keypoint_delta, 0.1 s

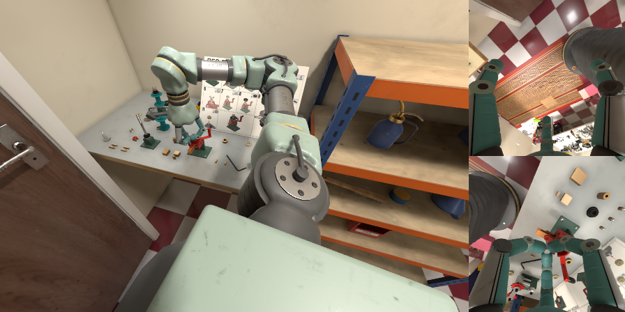R -157 399 454, 0 100 0, 28 0 96, 5, tips 0 -11 132, 10 5 132, -9 5 132. L -419 259 -313, 0 100 0, 37 0 93, 142, tips 0 82 147, 71 -41 147, -71 -41 147. Base. Head -68 46. Camera 502, 0 73 69, 100 0 0

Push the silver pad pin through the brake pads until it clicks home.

R502509501501500504498500495t500504498i493497495m507497495 L500500500500500500500500500 B500500500 E500500
